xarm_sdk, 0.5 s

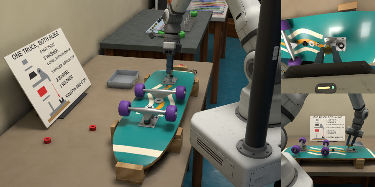R 560 56 947, -19 17 -97, 74 -62 -26, 24. Base. Camera -651 718 1489, 83 -36 -43, -41 -91 -3
arm.set_servo_cartesian([559.9, 56.3, 946.9, -165.1, -0.2, 50.1])
arm.set_gripper_position(182)
base.move(0.0, 0.0, 0.0)

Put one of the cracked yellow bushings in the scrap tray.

arm.set_servo_cartesian([579.5, 55.1, 990.7, -166.6, -0.4, 50.1])
arm.set_gripper_position(106)
base.move(-0.1, 0.0, 0.0)
